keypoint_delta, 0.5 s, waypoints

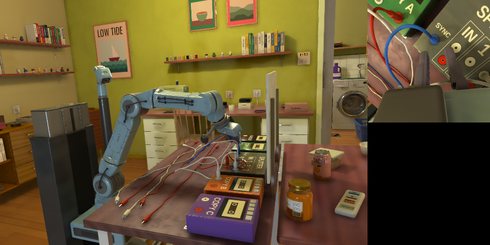R 174 280 1048, 46 83 32, 53 4 -85, 24. Base. Camera 392, -1 19 98, 100 7 0

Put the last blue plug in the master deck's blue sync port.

R479444495490496512468517506
